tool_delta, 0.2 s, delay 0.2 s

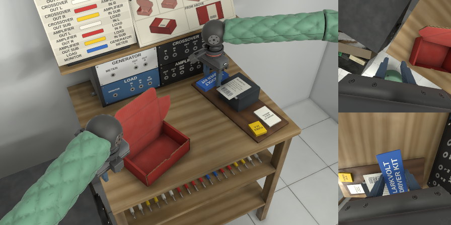R 116 850 971, 0 100 1, -63 -1 77, 51. L -213 798 529, -12 99 12, 70 0 72, 34. Base. Camera 968, -4 73 69, 100 6 0

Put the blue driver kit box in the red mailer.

R609435497501500495497 L500500499 B500500500
